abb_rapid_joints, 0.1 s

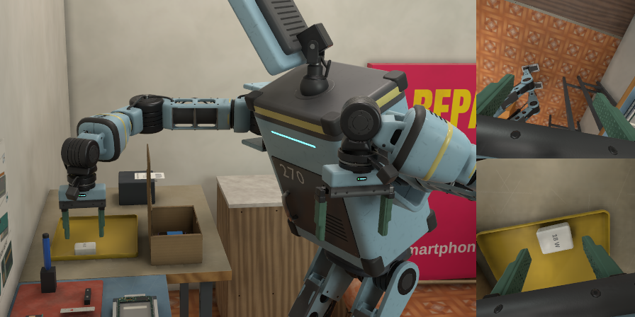R joints 114 38 -98 77 92 -83 -29, 593 -267 62, 0 0 -100, 93 -38 0, 72. L joints 148 84 -97 125 -70 110 -66, 334 400 252, -1 0 -100, 94 -35 -1, 110. Torso joints 435. Base. Camera 1109 1173 693, -54 -80 -28, -83 56 2
T_ROB_R: MoveAbsJ [113.8,38.1,-97.7,76.6,92.2,-82.7,-29.3], vmax, fine, tool0;
T_ROB_R: g_MoveTo 71.7;
T_ROB_L: MoveAbsJ [147.9,83.6,-96.6,124.6,-69.9,110.4,-66.1], vmax, fine, tool0;
T_ROB_L: g_MoveTo 110.0;
Set_torso [435.0];
Set_base [0.0,0.0,0.0];

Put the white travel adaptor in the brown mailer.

T_ROB_R: MoveAbsJ [111.6,37.3,-98.0,75.4,91.0,-81.2,-29.1], vmax, fine, tool0;
Set_base [-0.1,0.1,0.0];
